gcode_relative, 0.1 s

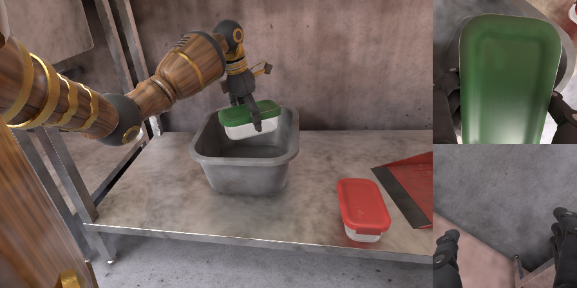R 578 -236 159, 0 0 -100, 0 100 0, 126, tips 0 -75 145, 23 74 147, 0 74 147, -23 74 147. L 610 528 217, 17 -5 -98, -30 -95 0, 85, tips 0 57 145, 23 -48 147, 0 -46 146, -23 -46 147. Camera 183 -57 572, 40 76 -51, 84 -53 -13

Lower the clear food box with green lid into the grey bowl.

T1 G91 G1 X-0.1 Y0.0 Z-7.5
T2 G91 G1 X0.0 Y0.0 Z0.0 A0.0 B0.0 C0.0 S70.6
